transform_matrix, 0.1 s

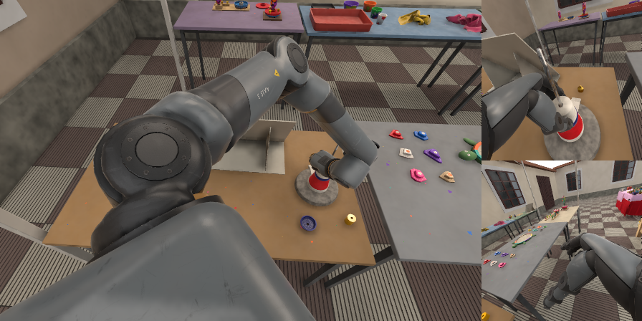R 422 -349 373, 47 58 -67, 81 -58 6, 96, tips 17 -13 122, 29 106 124, 6 107 125, -18 107 121. L 607 280 133, 40 -1 -92, -3 -100 0, 41, tips 16 -16 124, 26 -73 125, 6 -75 125, -13 -41 58. Base. Head 56 52. Camera 92 63 777, 34 51 -79, 83 -55 0
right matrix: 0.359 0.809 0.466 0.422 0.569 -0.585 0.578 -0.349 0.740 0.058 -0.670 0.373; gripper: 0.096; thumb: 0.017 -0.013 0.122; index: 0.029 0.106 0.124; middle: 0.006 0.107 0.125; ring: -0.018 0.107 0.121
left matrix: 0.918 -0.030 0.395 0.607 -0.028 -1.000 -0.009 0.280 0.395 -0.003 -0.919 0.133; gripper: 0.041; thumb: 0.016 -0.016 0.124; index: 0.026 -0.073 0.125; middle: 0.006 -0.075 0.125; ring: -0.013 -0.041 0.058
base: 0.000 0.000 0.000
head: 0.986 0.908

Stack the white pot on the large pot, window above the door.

left matrix: 0.911 0.127 0.392 0.608 0.116 -0.992 0.053 0.280 0.395 -0.003 -0.919 0.134; gripper: 0.027; thumb: 0.020 -0.050 0.115; index: 0.025 -0.056 0.121; middle: 0.006 -0.058 0.119; ring: -0.013 -0.042 0.056
